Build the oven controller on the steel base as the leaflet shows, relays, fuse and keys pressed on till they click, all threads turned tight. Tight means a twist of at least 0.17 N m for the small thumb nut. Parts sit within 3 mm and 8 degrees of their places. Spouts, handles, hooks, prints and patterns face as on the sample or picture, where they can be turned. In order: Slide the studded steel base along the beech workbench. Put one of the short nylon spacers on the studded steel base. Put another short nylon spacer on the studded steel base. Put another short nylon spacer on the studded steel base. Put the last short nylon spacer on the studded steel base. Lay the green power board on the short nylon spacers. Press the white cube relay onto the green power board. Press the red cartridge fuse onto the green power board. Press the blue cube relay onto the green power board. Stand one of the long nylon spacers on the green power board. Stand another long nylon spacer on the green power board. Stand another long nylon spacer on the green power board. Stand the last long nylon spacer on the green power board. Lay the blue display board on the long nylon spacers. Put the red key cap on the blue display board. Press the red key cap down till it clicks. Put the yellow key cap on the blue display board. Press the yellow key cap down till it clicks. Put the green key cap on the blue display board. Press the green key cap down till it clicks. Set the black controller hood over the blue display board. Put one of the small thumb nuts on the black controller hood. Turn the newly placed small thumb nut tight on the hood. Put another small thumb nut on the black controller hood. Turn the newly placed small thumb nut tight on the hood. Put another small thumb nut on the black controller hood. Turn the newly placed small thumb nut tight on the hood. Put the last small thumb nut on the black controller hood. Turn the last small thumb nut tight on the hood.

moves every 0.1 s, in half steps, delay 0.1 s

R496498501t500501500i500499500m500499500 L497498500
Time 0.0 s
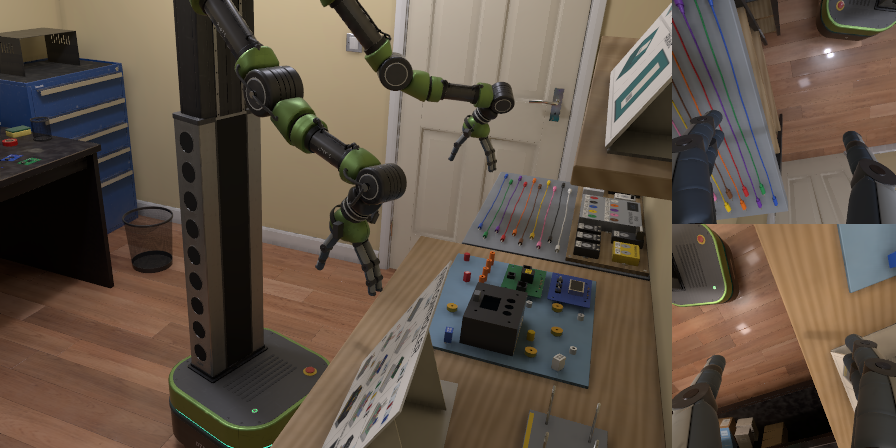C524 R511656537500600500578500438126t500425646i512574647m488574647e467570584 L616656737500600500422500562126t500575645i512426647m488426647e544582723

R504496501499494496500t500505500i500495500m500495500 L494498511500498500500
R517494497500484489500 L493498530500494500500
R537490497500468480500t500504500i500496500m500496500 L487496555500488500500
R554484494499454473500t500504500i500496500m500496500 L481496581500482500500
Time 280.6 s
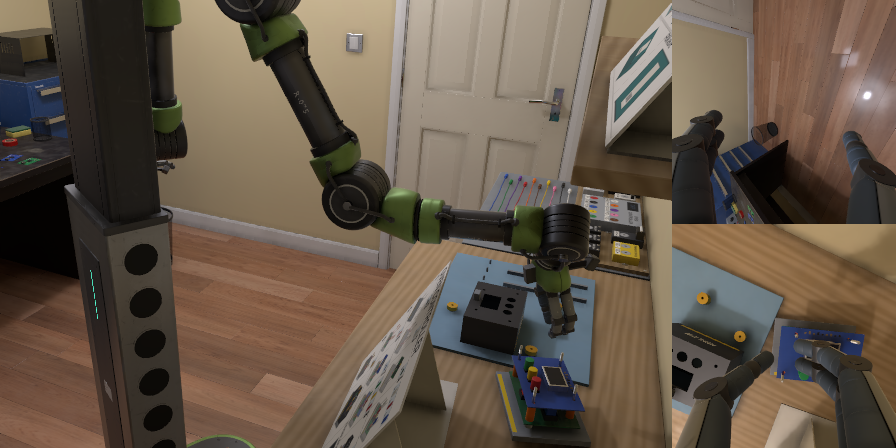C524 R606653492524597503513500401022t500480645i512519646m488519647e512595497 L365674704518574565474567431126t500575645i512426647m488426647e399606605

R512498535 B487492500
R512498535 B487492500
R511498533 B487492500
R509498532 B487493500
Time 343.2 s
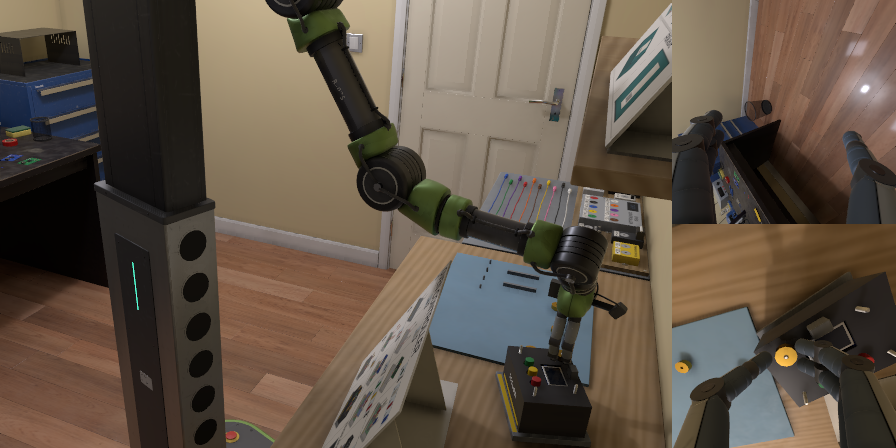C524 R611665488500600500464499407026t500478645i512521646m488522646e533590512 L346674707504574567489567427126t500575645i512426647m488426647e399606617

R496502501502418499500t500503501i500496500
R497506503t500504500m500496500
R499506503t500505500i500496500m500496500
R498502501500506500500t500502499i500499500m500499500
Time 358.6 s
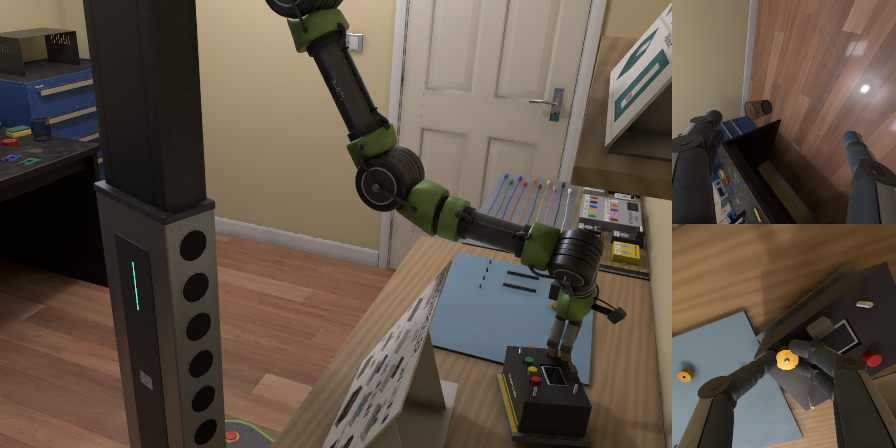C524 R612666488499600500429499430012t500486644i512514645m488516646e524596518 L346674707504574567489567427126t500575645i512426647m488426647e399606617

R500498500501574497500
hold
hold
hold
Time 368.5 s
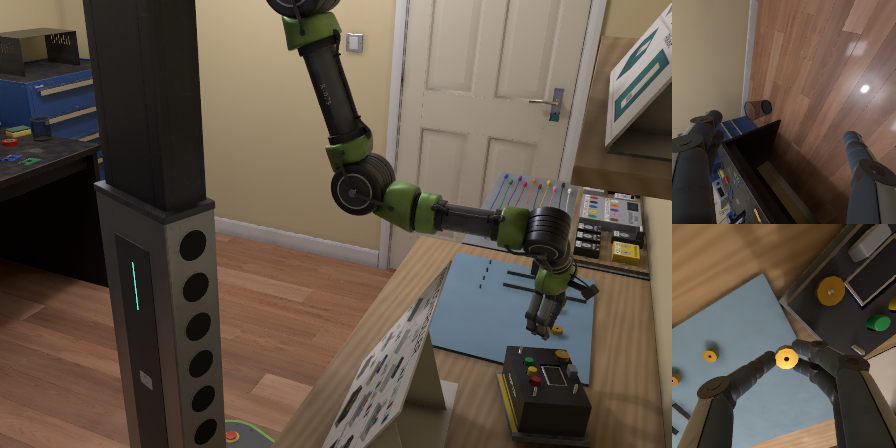C524 R609663503500600500431500428014t500485644i512517646m488516646e518599524 L345674707504574567489567427126t500575645i512426647m488426647e399606617

R504462377500492500500
R504462377500492500500m500493498
R502464378500494500500
R500470385500494500500
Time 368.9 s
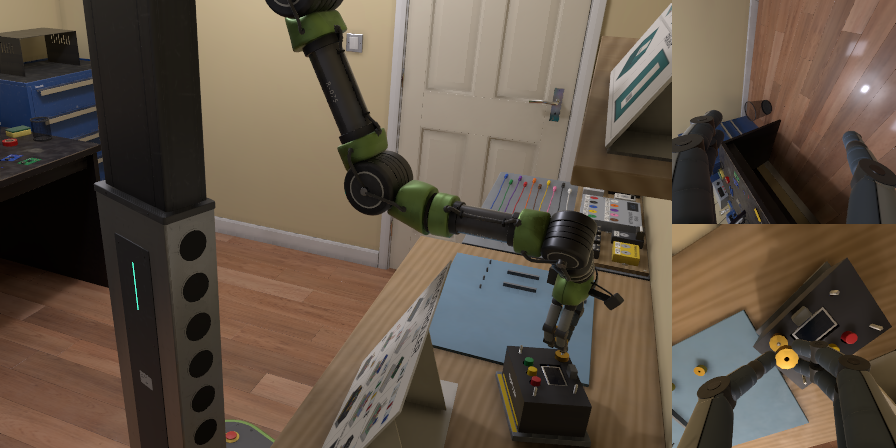C524 R609656482500600500434500425015t500485644i512517646m488516646e526594513 L346674707504574567489567427126t500575645i512426647m488426647e399606617

R500494404
R500516431500496500500
R498532461
R499532482498498501500t500509497i500491497m500491497
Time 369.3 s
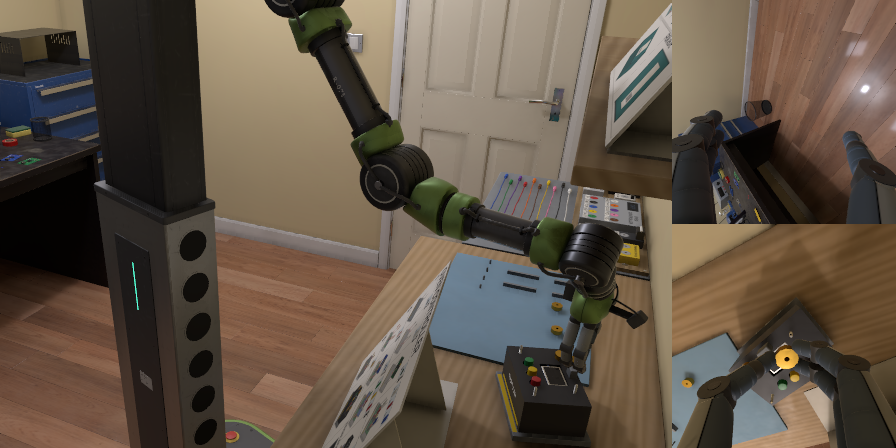C524 R610656466500600501436501423015t500485644i512517646m488516646e531587504 L345674707504574567489567427126t500575645i512426647m488426647e399606617

R496524495t500508497i500493497m500493497
hold
hold
Ri500493498
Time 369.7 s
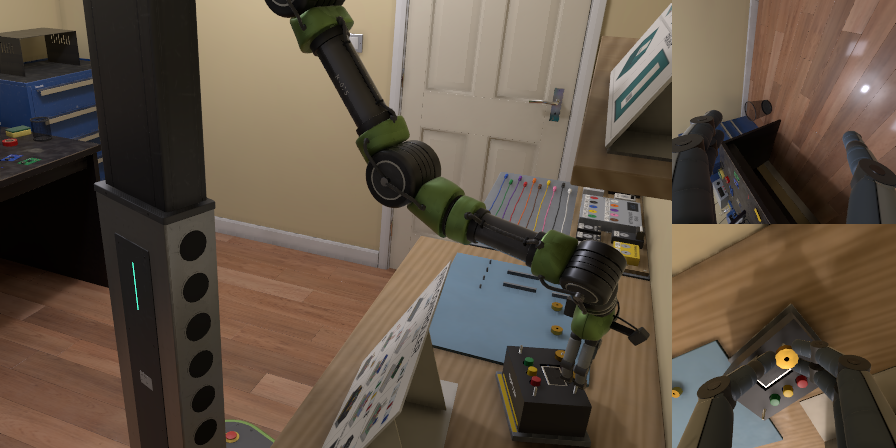C524 R610660464500600500436500423015t500485644i512517645m488516646e532586503 L346674707504574567489567427126t500575645i512426647m488426647e399606617

hold
hold
hold
R499496503
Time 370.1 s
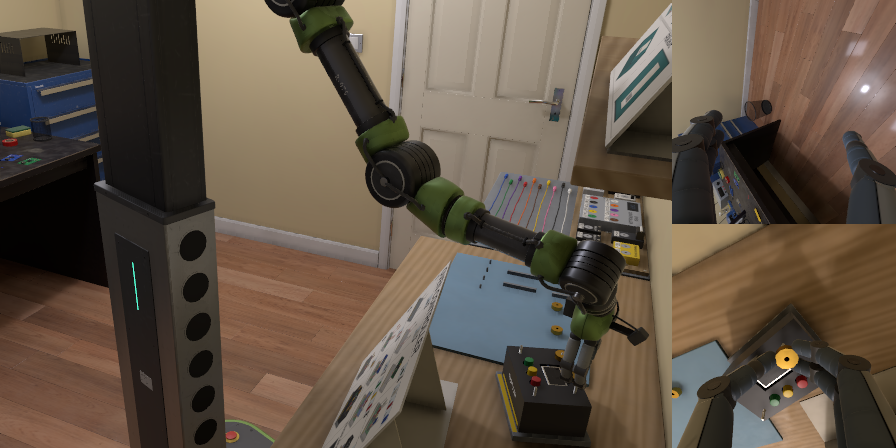C524 R609660464500600500436500423015t500485644i512517646m488516646e532587503 L346674707504574567489567427126t500575645i512426647m488426647e399606617

hold
hold
R498498501
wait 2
R501504502
R501512504
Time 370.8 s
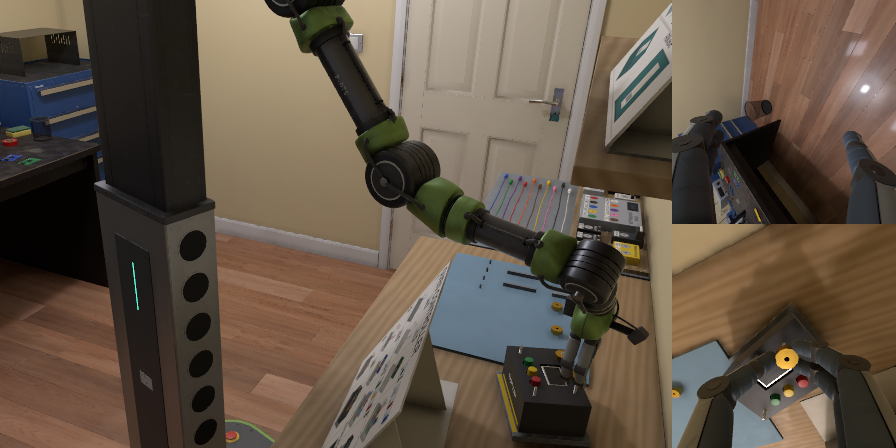C524 R610660465500600500436500423015t500485644i512517646m488516646e532587503 L346674707504574567489567427126t500575645i512426647m488426647e399606617

R501516504
R501518502
R498518501
R498518501
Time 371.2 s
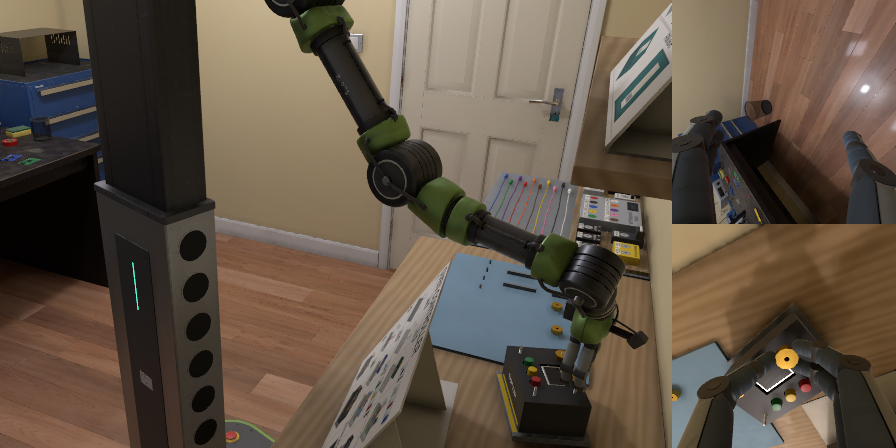C524 R610663465500600500436500423015t500485644i512517646m488516646e533586503 L346674707504574567489567427126t500575645i512426647m488426647e399606617

R498512501
R498506501
hold
hold
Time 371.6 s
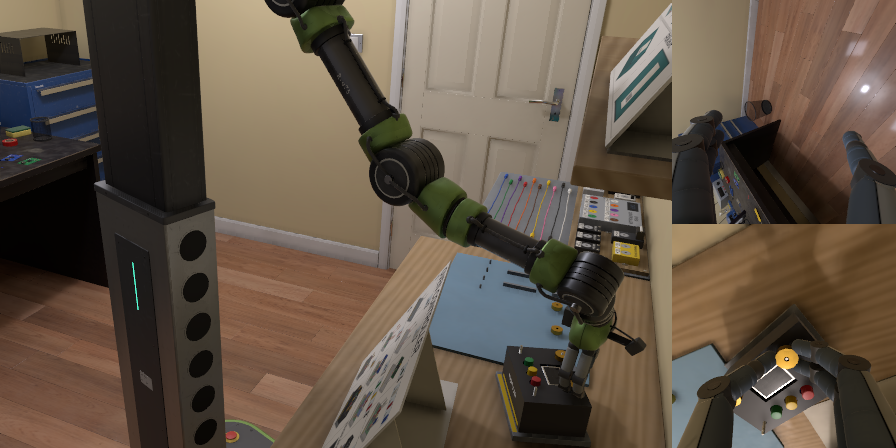C524 R610666465500600500436500423015t500485644i512517646m488516646e534585502 L345674707504574567489567427126t500575645i512426647m488426647e399606617

Rt500507498m500493498
R499496498499506498500t500506498m500494498
R499496498499534498500t500505498i500494498
R499498498499568498500m500495498
R499498498500594500500t500506498
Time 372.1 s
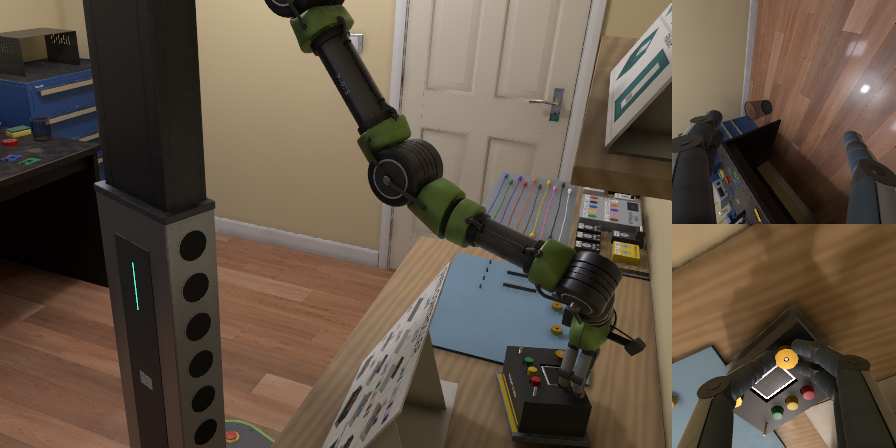C524 R610665465500600500429500430015t500484645i512516645m488516646e531588505 L346674707504574567489567427126t500575645i512426647m488426647e399606617

R499498498500604500500t500507498
R499498498499606498500m500495499
R499498498499604498500t500505498i500496499m500496499
R499498498499604498500
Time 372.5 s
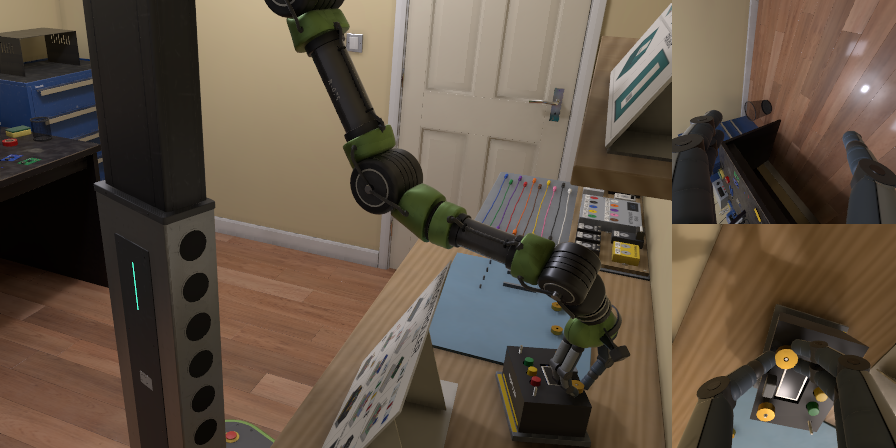C524 R610665465499600500401499483015t500484645i512516645m488516646e524595512 L345674707504574567489567427126t500575645i512426647m488426647e399606617

R499498498499598498500t500504499i500497499m500497499
R497496499499570498500t500501500i500499500m500499500
R498496501499528498500t500499500i500501500m500501500
R498498501500470500500t500498500i500502500m500502500
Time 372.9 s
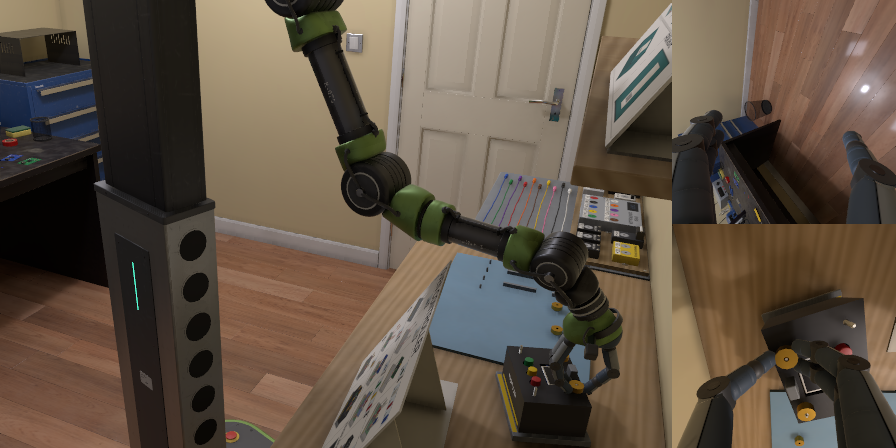C524 R610665464500600500406500534017t500483645i512517646m488517646e521597516 L345674707504574567489567427126t500575645i512426647m488426647e399606617

R498498501501422502500t500497500i500503500m500503500
R496498501501390502500t500497500
R498498501502378499500i500501500m500502500
R498500501501374497500t500498500m500502500
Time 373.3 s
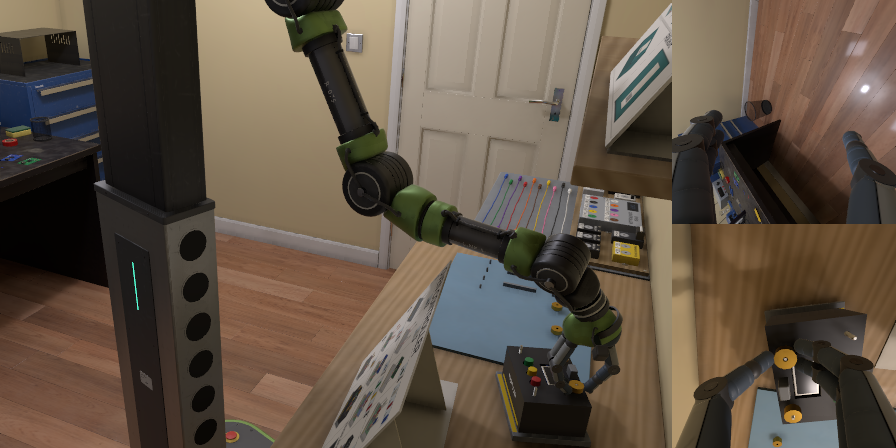C524 R610665465499600500400499491023t500480645i512520646m488520646e524594511 L345674707504574567489567427126t500575645i512426647m488426647e399606617

R500498500501374497500
R500498500501374497500t500498500i500501500
R499496503502378499500t500503500i500498500m500497500
R499496503502412499500t500504500i500496500m500495500
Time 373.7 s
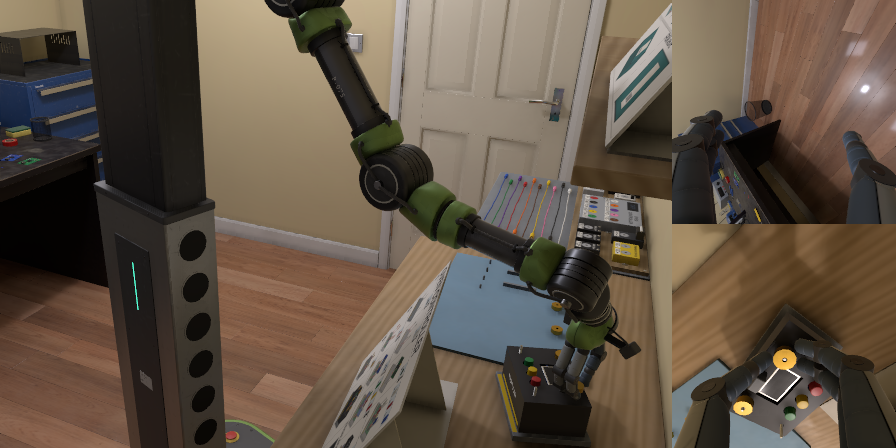C524 R610666465500600500434500425026t500478645i512520646m488521646e534584502 L345674707504574567489567427126t500575645i512426647m488426647e399606617

hold
Rt500504500i500496500m500496500
R498496501500504500500t500501500i500499500m500499500
R498498501500540500500t500505498i500498499m500496498
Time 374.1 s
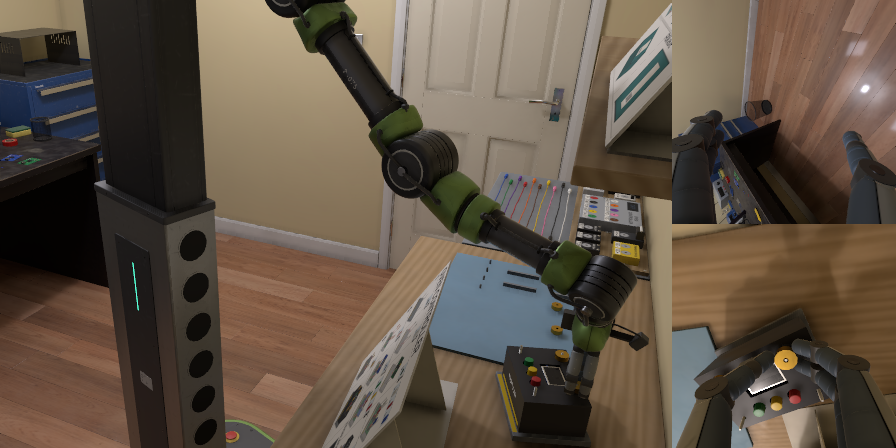C524 R610665465500600500458500409018t500482645i512517646m488517647e538580499 L346674707504574567489567427126t500575645i512426647m488426647e399606617

R498498501500580500500t500508497i500495498m500493497
R497498499500610500500
R497498499500622500500t500508497
R497498499500626500500i500495498m500493497
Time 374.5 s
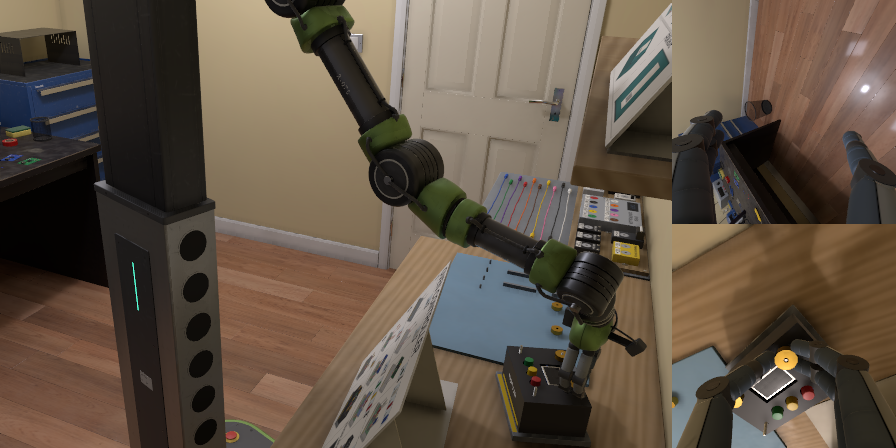C524 R610665465499600500422500437016t500483645i512516646m488517646e529590506 L346674707504574567489567427126t500575645i512426647m488426647e399606617

R498498501499626498500t500509496i500494498m500492497
R498496501497626499500t500509497
R498496501497620499500t500508497i500495498m500493498
R500496500497588499500t500503499i500498499m500497499
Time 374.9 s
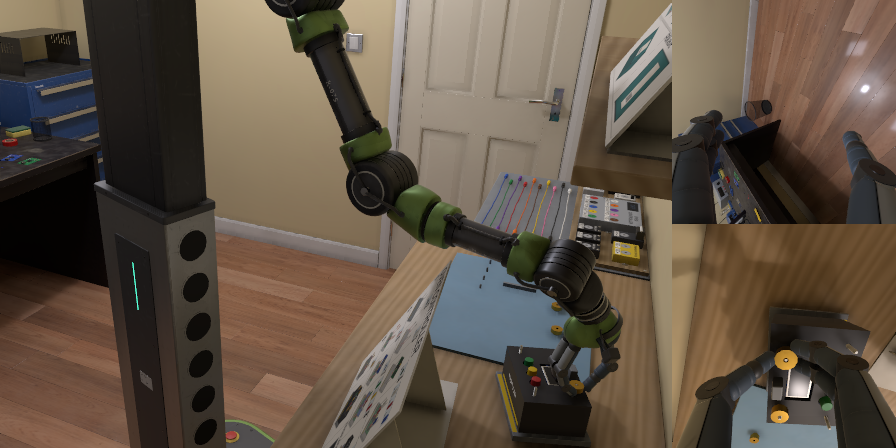C524 R610665464499600501400499507016t500483645i512515646m488516646e522596515 L346674707504574567489567427126t500575645i512426647m488426647e399606617

R498496501497544499500t500499500i500501500m500501500
R498496501499484498500t500498500i500502500m500502500
R499498503500432500500t500497500i500503500m500503500
R498498501500396500500
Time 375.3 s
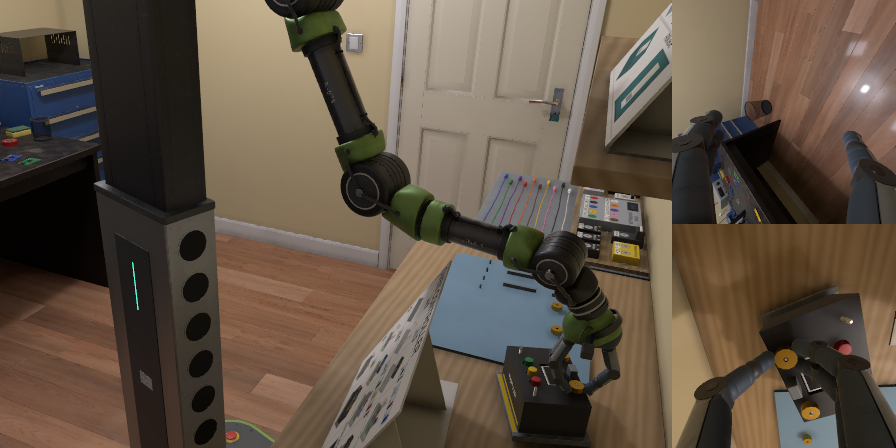C524 R610665465500600500404500527020t500481645i512518646m488518646e522596515 L345674707504574567489567427126t500575645i512426647m488426647e399606617

R500498500499380498500
R500498500499374498500t500498500i500502500
R500498500499374498500m500501500
R499498498500374500500t500498501i500502501
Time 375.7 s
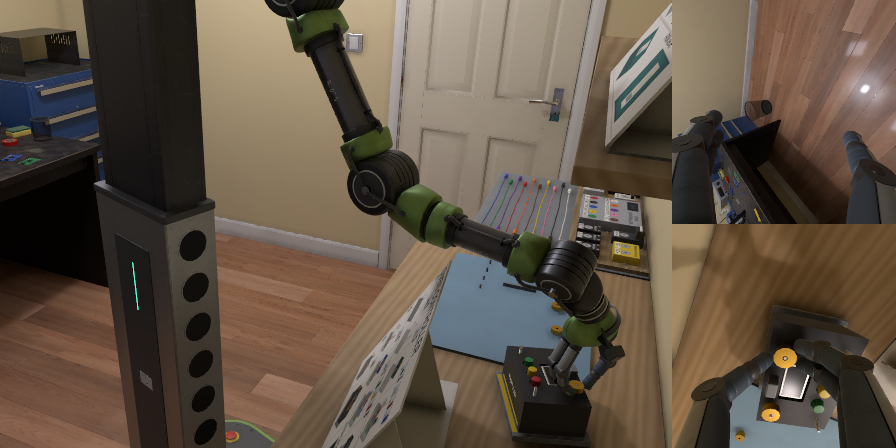C524 R610665465500600500409499458024t500479645i512520646m488520646e528591507 L345674707504574567489567427126t500575645i512426647m488426647e399606617

R498498501502376499500t500500501i500500501m500499500
R499496503502404499500t500504501i500496501m500496501
R499496503502446499500t500505500m500496500
Rt500506500i500495500m500495500
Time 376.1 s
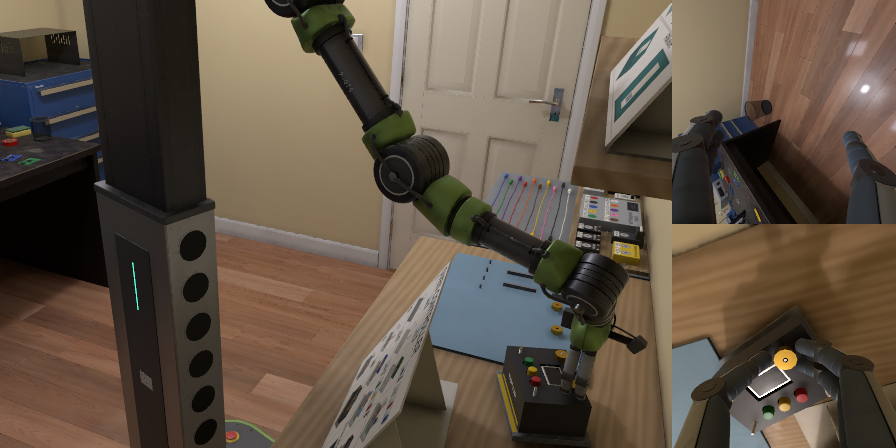C524 R610665465500600500454500411022t500480646i512519647m488519647e538581499 L346674707504574567489567427126t500575645i512426647m488426647e399606617

R498496501500498500500t500503499i500498499m500497499
R498498501500530500500t500505497i500496498m500495498
R497498499500572500500t500508496i500494497m500493497
R497498499500606500500t500508497m500492497
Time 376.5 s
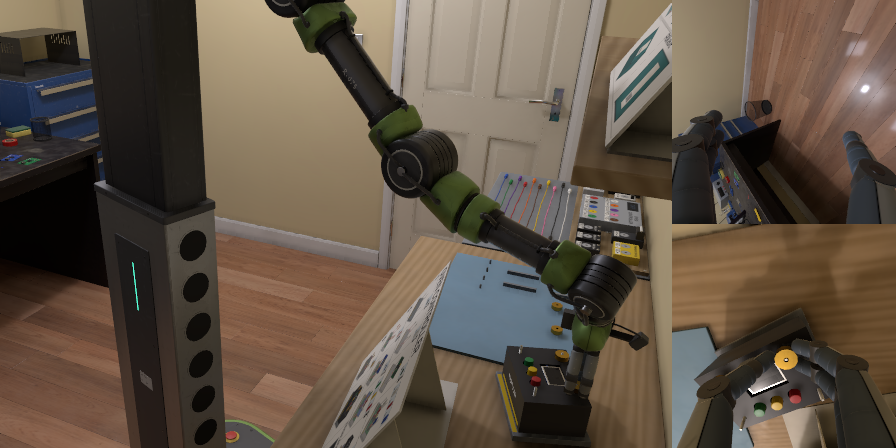C524 R610666465500600500450500413017t500483645i512516646m488518647e536583501 L346674707504574567489567427126t500575645i512426647m488426647e399606617

R497496499500622500500i500496499
R498496501499626498500
R498496501499626498500t500508497i500496499
R498496501499626498500t500509497i500495498m500491497
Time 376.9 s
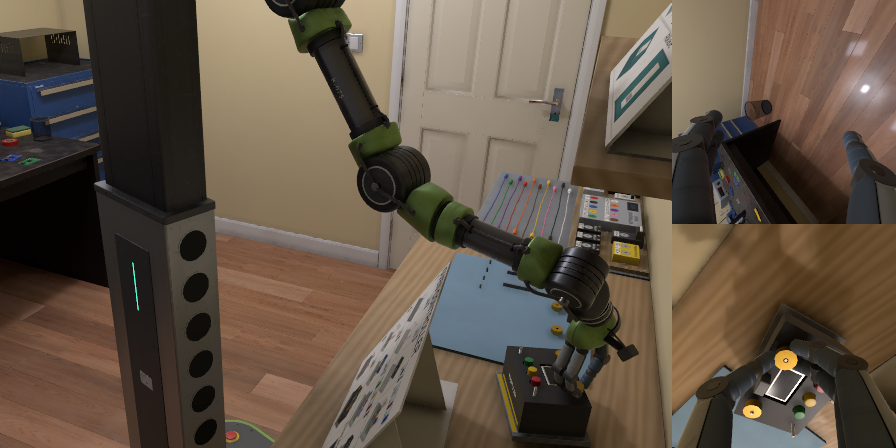C524 R610666465499600500406499467016t500483645i512515646m488517646e525593510 L346674707504574567489567427126t500575645i512426647m488426647e399606617

R497496499499622498500m500492497
R500496500497596499500t500504499i500498500m500496499
Rt500499500i500501500m500501500
R499496503497496499500t500498500i500502500m500502500
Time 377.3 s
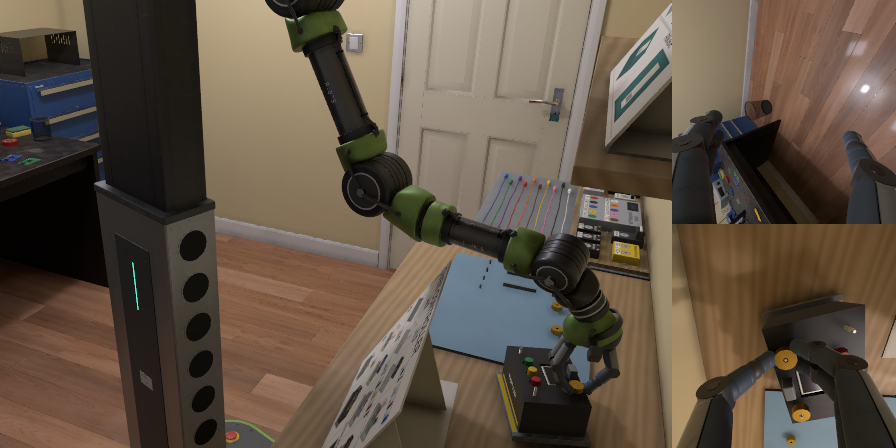C524 R610665464500600501405500532016t500483645i512515646m488518647e522597516 L346674707504574567489567427126t500575645i512426647m488426647e399606617

R498498501498440501500t500497500i500503500m500503500
R498498501500402500500t500497500i500503500m500503500
R499498498500382500500
R500498500501376497500i500502500
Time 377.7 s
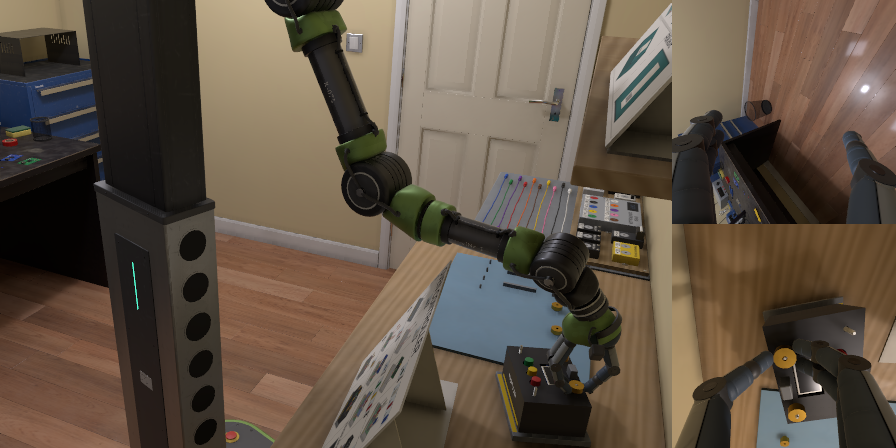C524 R610665465499600500400499498023t500479645i512519646m488521647e524595512 L345674707504574567489567427126t500575645i512426647m488426647e399606617

R500498500501374497500t500499500i500502500
R498498501501374497500t500498500i500502500
R498498501500374500500
R498496501502396499500t500504501i500496501m500495500
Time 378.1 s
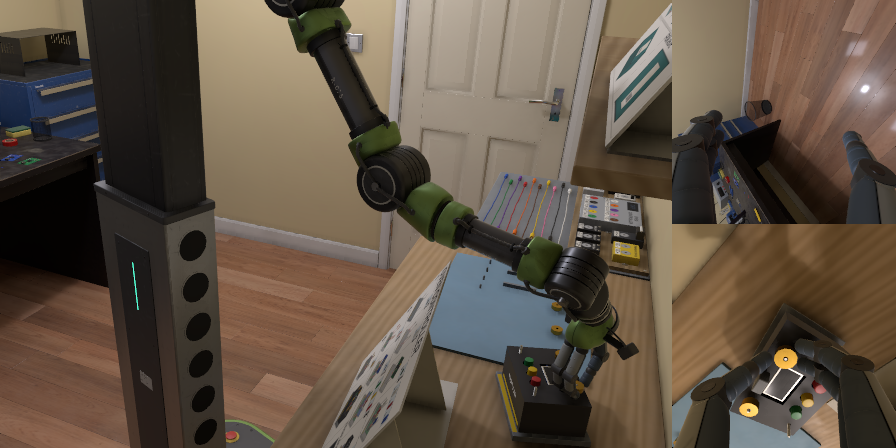C524 R610666465500600500428500431026t500478645i512521646m488522647e533586503 L345674707504574567489567427126t500575645i512426647m488426647e399606617

R499496503502436499500t500504501
Rt500504500i500495500m500495500
R498498501500496500500i500498499m500499499
R498498501500524500500t500504498i500497498m500496498
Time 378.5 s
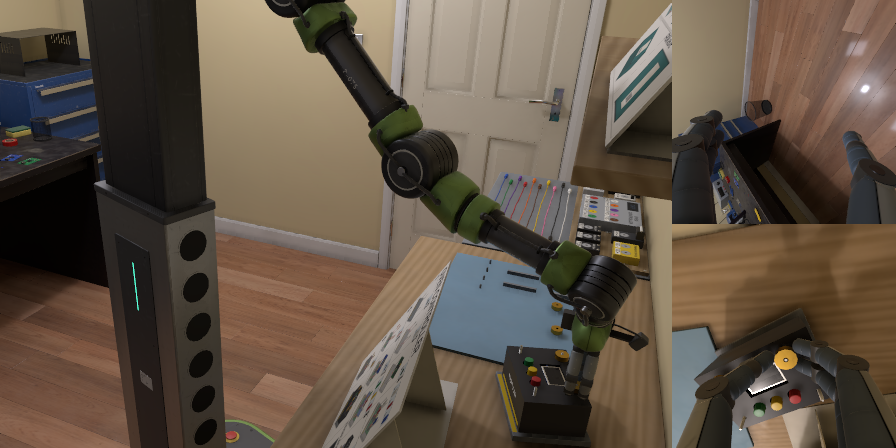C524 R610665465500600500458501409019t500481646i512517647m488518647e538580499 L346674707504574567489567427126t500575645i512426647m488426647e399606617

R500498500498564501500t500507497i500495498m500494498
R500498500500600500500t500504498i500497499m500495499
R499496498500620500500t500505499m500495499
R499496498499626498500i500497499
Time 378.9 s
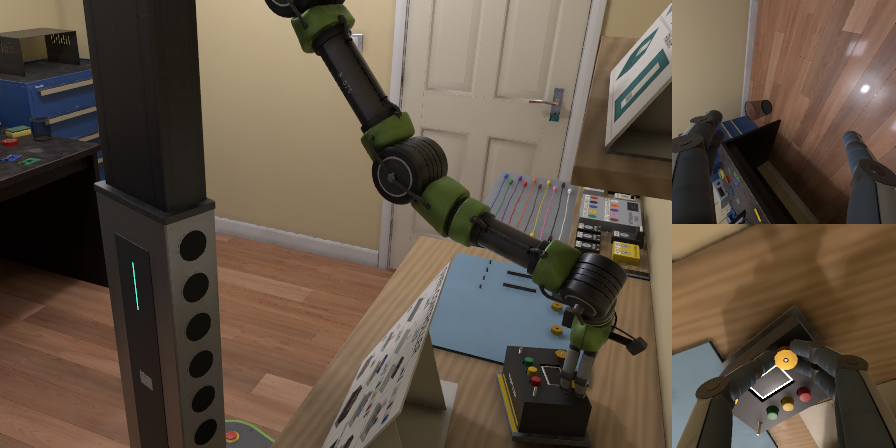C524 R610666465499600500427500432016t500483644i512515646m488517646e530588505 L346674707504574567489567427126t500575645i512426647m488426647e399606617

R497498499499626498500m500494498
R497498499499626498500t500506498i500496499
R497498499499622498500
R500498500499602498500t500507498i500496499m500494498
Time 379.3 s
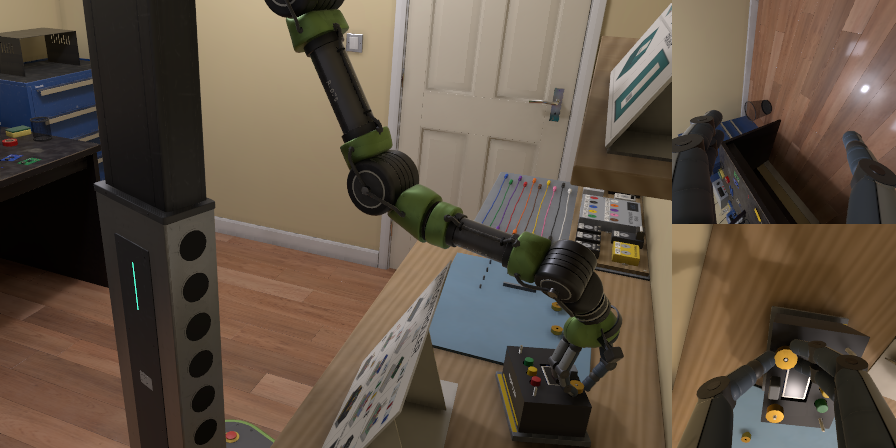C524 R610665464499600501400499500015t500483645i512515646m488517646e523596514 L345674707504574567489567427126t500575645i512426647m488426647e399606617

R500496500499564498500
hold
Ri500495498m500493498
R500498500t500505498m500494498
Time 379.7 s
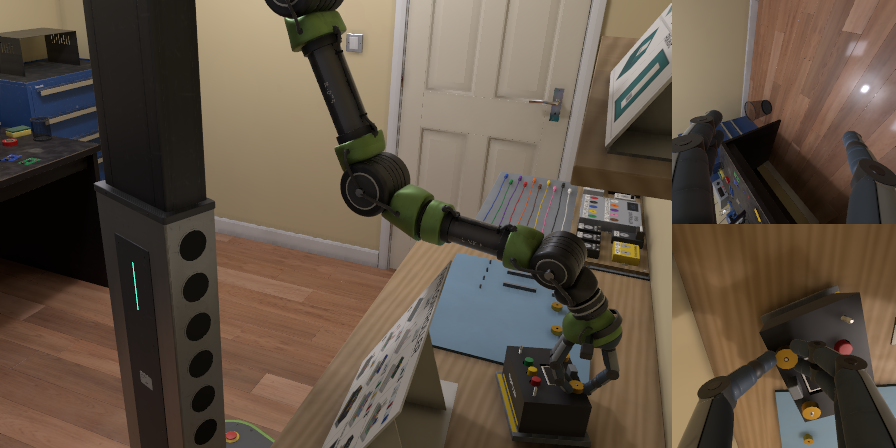C524 R610665464500600500407500536015t500484645i512515646m488517646e521597516 L346674707504574567489567427126t500575645i512426647m488426647e399606617

hold
Rt500503499i500497499m500496499
R498498501t500501500i500499500m500499500
R498498501500480500500t500499500i500501500m500501500
R497498503500444500500t500497500i500503500m500503500
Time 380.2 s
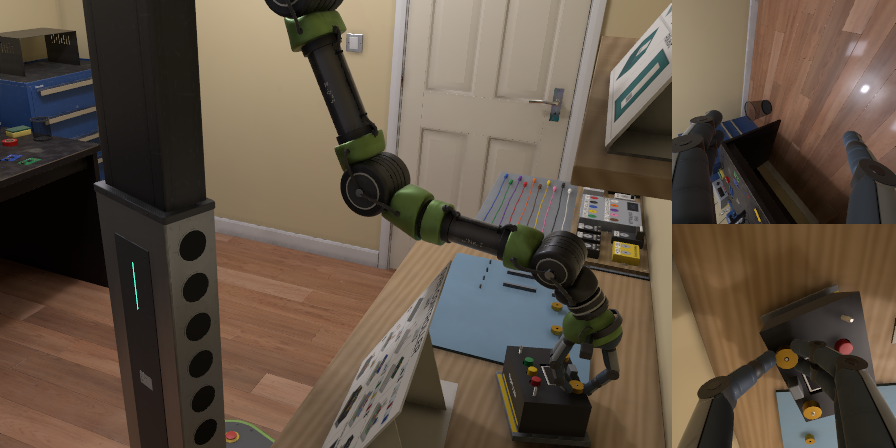C524 R610665464500600500406500534017t500483645i512516646m488518647e522597516 L345674707504574567489567427126t500575645i512426647m488426647e399606617

R497500503500406500500t500496500i500504500m500504500
R498498501500384500500i500504500m500504500
R500498500500376500500t500498500m500502500
R500498500499374498500t500498500
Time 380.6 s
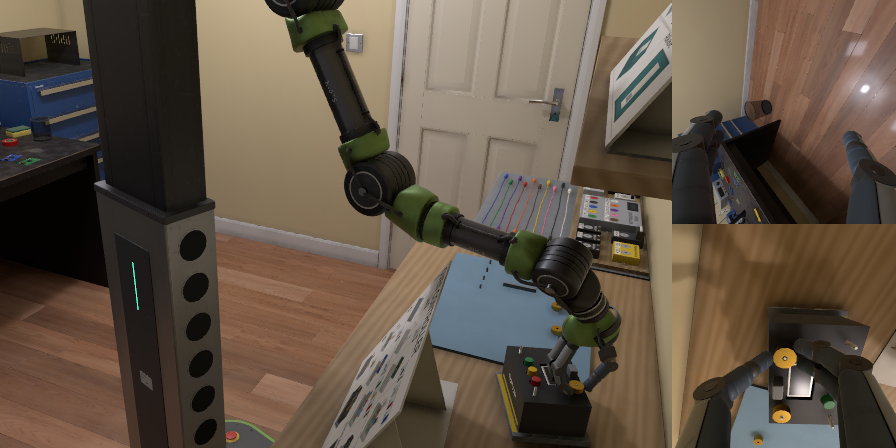C524 R610665465499600500403499474025t500479645i512520646m488522647e525593511 L345674707504574567489567427126t500575645i512426647m488426647e399606617

R498498501501374497500i500501500
R498498501502374499500i500501500
R498496501502390499500t500505500i500496500m500495500
R498496501502430499500t500505500
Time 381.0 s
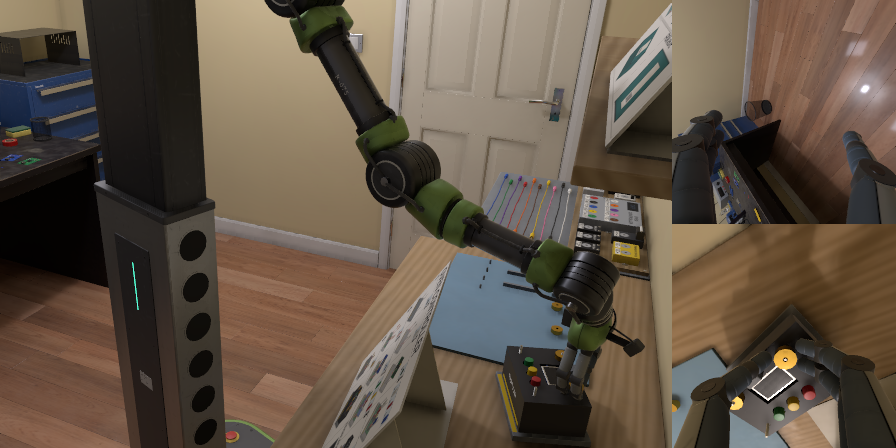C524 R610666465500600500446500416025t500479645i512521646m488521647e535583501 L345674707504574567489567427126t500575645i512426647m488426647e399606617

Rt500505500i500496500m500495500
Rt500501500i500500501m500499500
R498498501500516500500t500503499i500498500m500497499
R498498501498554501500t500504498i500497499m500496498
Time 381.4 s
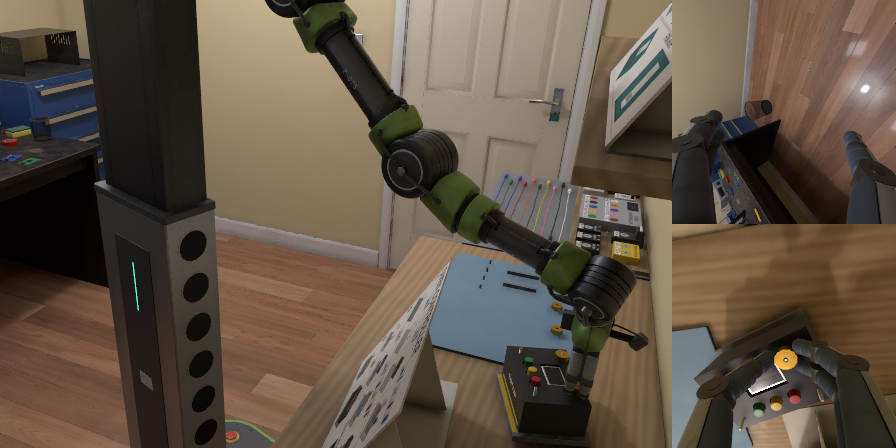C524 R610665465500600500456500410018t500482646i512518647m488518647e538580499 L346674707504574567489567427126t500575645i512426647m488426647e399606617

R498498501498594501500
R499498498500618500500t500506499i500497499m500495499
R499496498500624500500t500507498i500497499m500495499
R499496498499626498500t500508498i500496499m500494499
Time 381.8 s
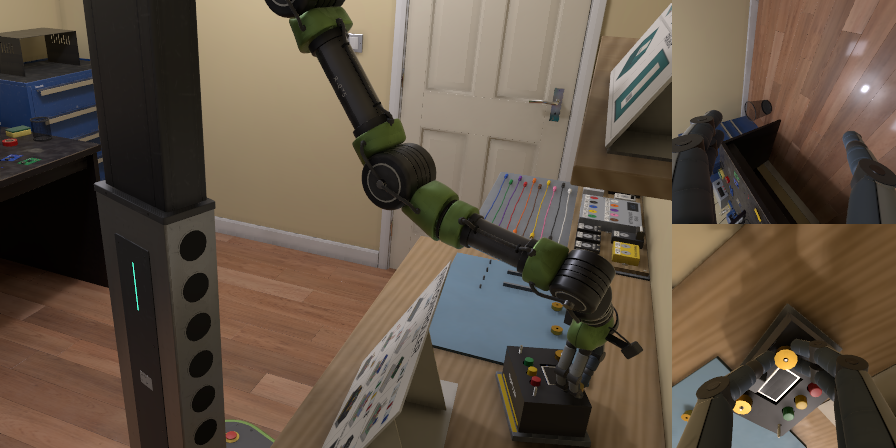C524 R610665465499600500413499452016t500483645i512516646m488517647e528591507 L346674707504574567489567427126t500575645i512426647m488426647e399606617

R497498499499626498500m500494498
R497498499499624498500t500508497i500495498m500493498
R497498499499608498500t500505498i500497499m500496499
R498498501499570498500t500501500i500499500m500499500
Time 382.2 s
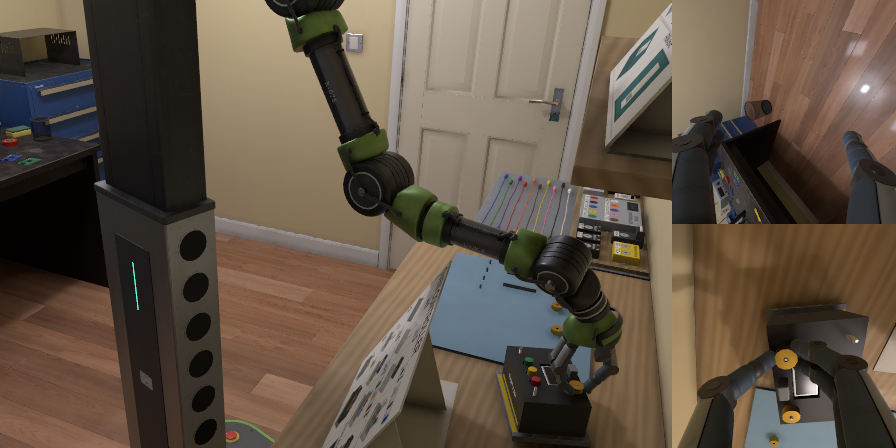C524 R610665464499600500402499522015t500484645i512515646m488516647e522596515 L346674707504574567489567427126t500575645i512426647m488426647e399606617

R498498501499520498500t500499500i500501500m500501500
R499498503500462500500t500497500i500503500m500503500
R499498503500416500500t500496500i500504500m500504500
R498498501500388500500t500496500i500505500m500504500
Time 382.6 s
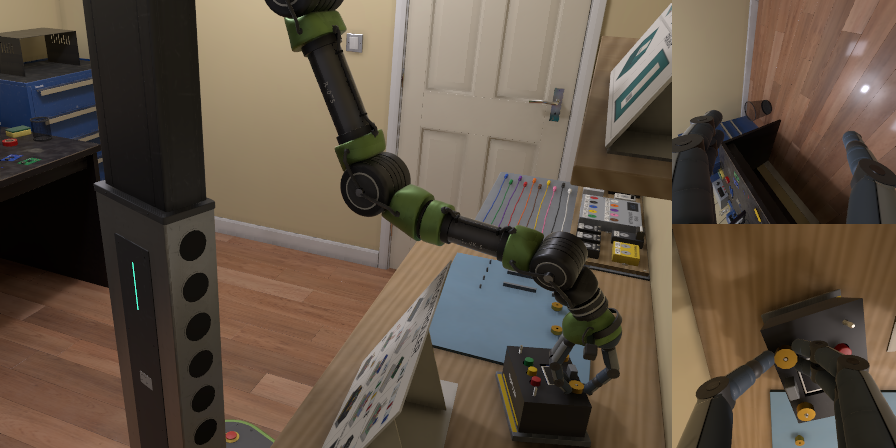C524 R610665465499600500401499514021t500481645i512518646m488519647e522596515 L345674707504574567489567427126t500575645i512426647m488426647e399606617

R500498500499376498500i500503500m500503500
R498498501501374497500t500498500
R498498501502374499500i500501500
R498498501502374499500
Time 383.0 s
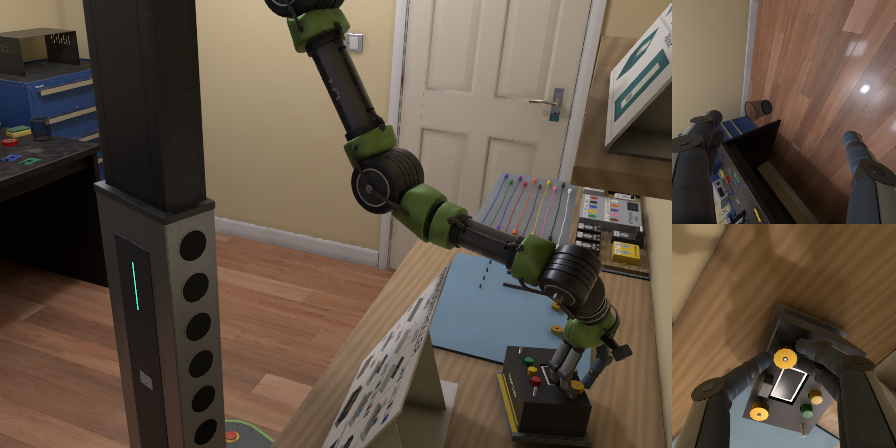C524 R610666465500600500417500444027t500478646i512521646m488522647e529590506 L345674707504574567489567427126t500575645i512426647m488426647e399606617

R500496500502384499500t500505500i500495500m500494500
R499496503502420499500i500495500
Rt500505500m500494500
R497498503500490500500t500501499i500499500m500499499
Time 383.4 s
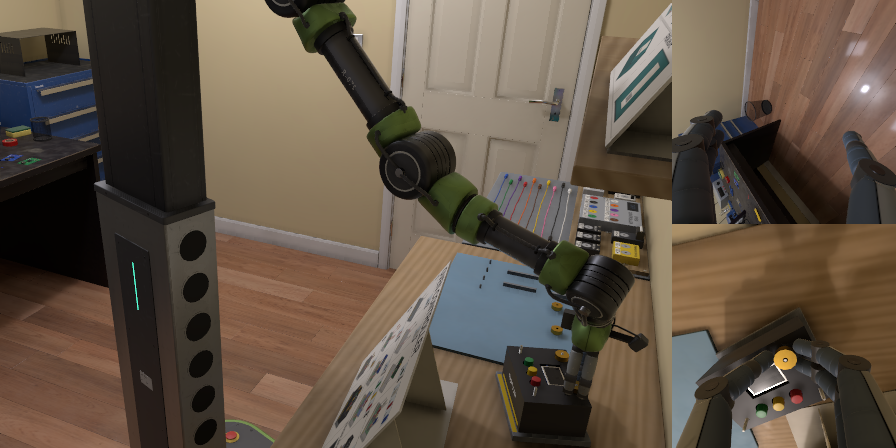C524 R610665465500600500458500409019t500481646i512517647m488517647e538580499 L346674707504574567489567427126t500575645i512426647m488426647e399606617

R498498501500510500500t500504498i500498499m500496498
R498498501500548500500t500507497i500495498m500494497
R499498498500586500500m500494498
R499498498500614500500
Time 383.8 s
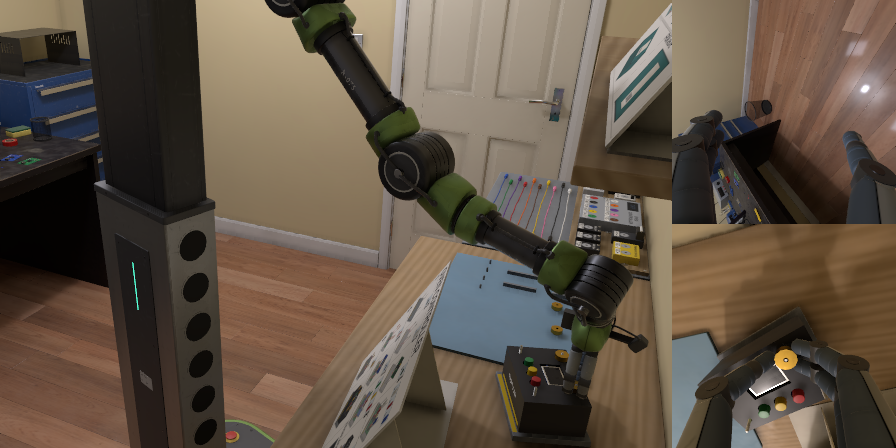C524 R610666465499600500439500421016t500483645i512516646m488517646e534584502 L346674707504574567489567427126t500575645i512426647m488426647e399606617

R499496498499624498500
R497496499497626499500
R498496501499626498500
R497496499499624498500
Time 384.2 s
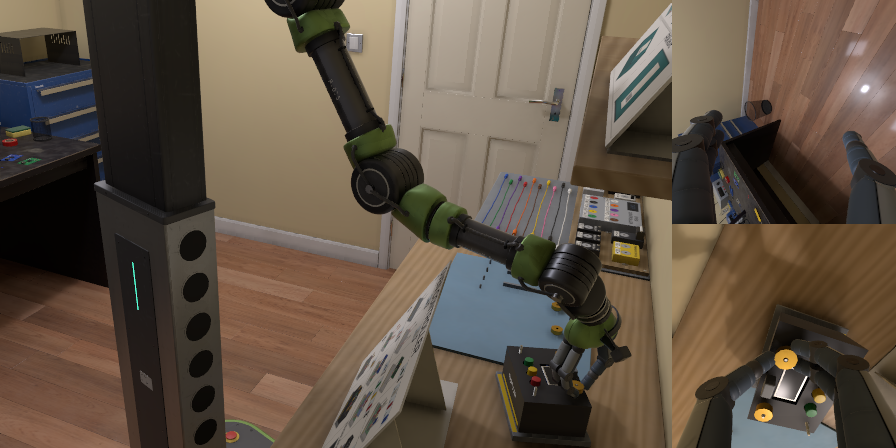C524 R610666465499600500401499483016t500483645i512516646m488516646e524594511 L346674707504574567489567427126t500575645i512426647m488426647e399606617

R499496498499614498500i500497499
R500496500499580498500t500502500i500499500m500499500
R498496501499534498500t500499500i500501500m500501500
R498498501500472500500t500497500i500502500m500502500
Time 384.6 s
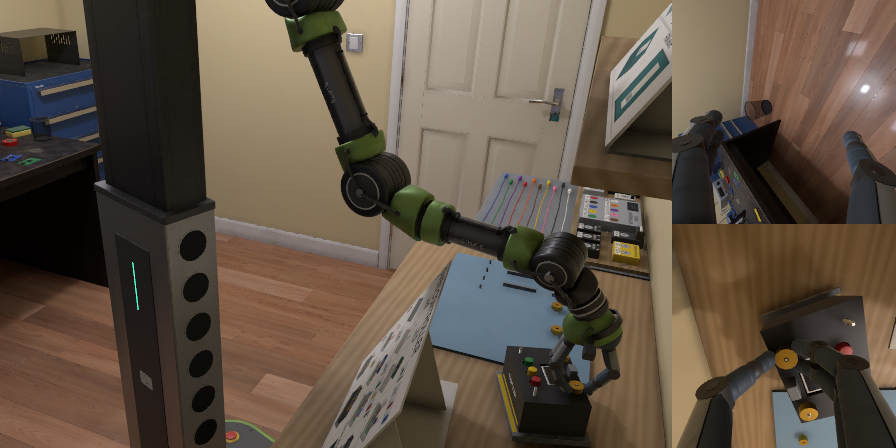C524 R610665464501600500406500535018t500482645i512517646m488518647e521597516 L346674707504574567489567427126t500575645i512426647m488426647e399606617

R497500503501422502500t500496500i500503500m500503500
R498500501500390500500
R500498500499378498500i500502500m500503500
R500498500499374498500t500499500i500502500
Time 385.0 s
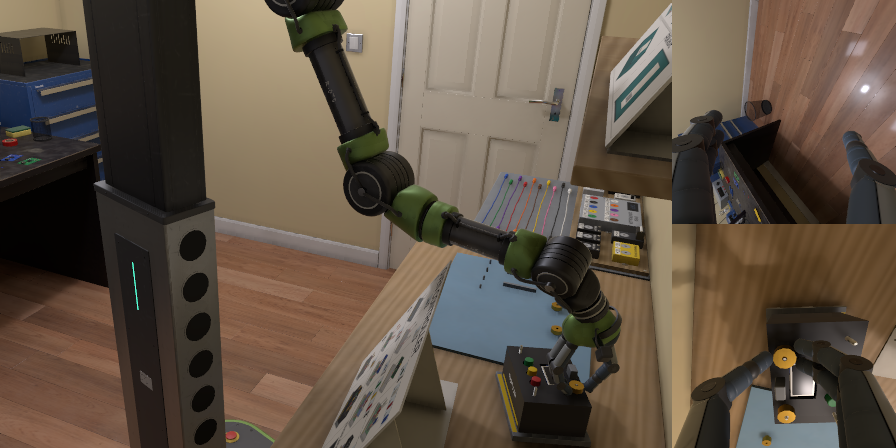C524 R610666465499600500402499482024t500479645i512520646m488520647e524594511 L345674707504574567489567427126t500575645i512426647m488426647e399606617

R500496500499374498500t500499500
R498496501502374499500
R498496501502378499500t500502500i500497500m500496500
R499496503502412499500t500504500i500496500m500495500
